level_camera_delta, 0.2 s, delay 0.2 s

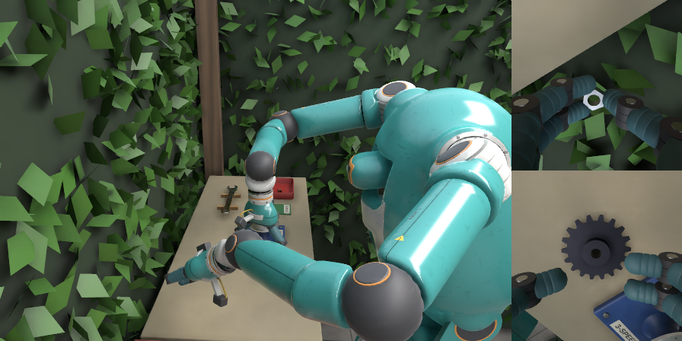R 9 597 894, 1 100 -1, -78 1 63, 42, tips 0 -31 131, 12 28 131, -12 28 131. L -170 558 743, -63 61 48, -71 -22 -67, 6, tips 0 13 145, 12 -9 147, -12 -12 146. Base. Camera 652, 0 39 92, 100 1 0

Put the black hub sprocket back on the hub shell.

R500506500500500500499t500501498i500500500m500499500 L500500500500500500494t500492497i500506497m500507497 B500500500
